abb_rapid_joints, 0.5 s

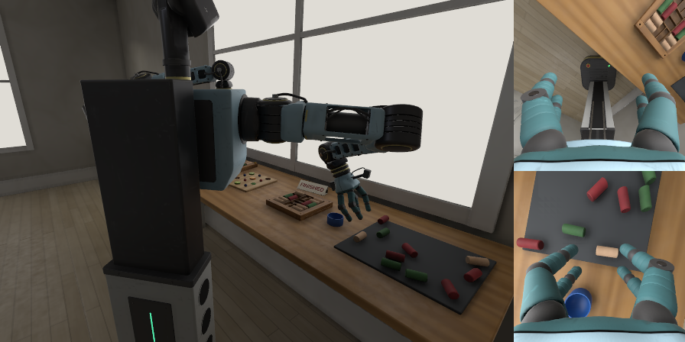R joints 94 96 -118 124 -120 96 62, 274 -488 894, -24 -44 -87, -88 48 0, 56, tips 19 -36 131, 19 36 131, -19 35 131, -19 -36 131. L joints 105 17 -81 103 -73 100 -2, 369 -8 1122, 0 0 -100, 0 -100 0, 112, tips 19 66 131, 19 -66 131, -19 -66 131, -19 66 131. Torso joints 722. Base. Camera -580 -334 1283, 93 20 -29, 21 -98 0
T_ROB_R: MoveAbsJ [93.7,96.2,-118.3,124.2,-119.8,96.1,61.5], vmax, fine, tool0;
T_ROB_R: g_MoveTo 55.9;
T_ROB_R: Set_thumb [18.6,-36.3,131.0];
T_ROB_R: Set_index [18.6,35.8,131.3];
T_ROB_R: Set_middle [-18.6,35.5,130.7];
T_ROB_R: Set_ring [-18.6,-35.6,131.2];
T_ROB_L: MoveAbsJ [105.1,17.2,-81.1,102.6,-72.8,99.5,-2.0], vmax, fine, tool0;
T_ROB_L: g_MoveTo 111.7;
T_ROB_L: Set_thumb [18.6,66.1,131.0];
T_ROB_L: Set_index [18.6,-66.1,131.1];
T_ROB_L: Set_middle [-18.6,-66.1,131.0];
T_ROB_L: Set_ring [-18.6,66.1,131.0];
Set_torso [722.0];
Set_base [0.0,0.0,0.0];

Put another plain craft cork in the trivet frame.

T_ROB_R: MoveAbsJ [90.3,99.4,-120.3,121.3,-120.0,92.1,65.8], vmax, fine, tool0;
T_ROB_R: g_MoveTo 56.7;
T_ROB_R: Set_thumb [18.6,-36.5,131.0];
T_ROB_R: Set_index [18.6,36.5,131.3];
T_ROB_R: Set_middle [-18.6,35.3,130.6];
T_ROB_R: Set_ring [-18.6,-35.9,131.2];
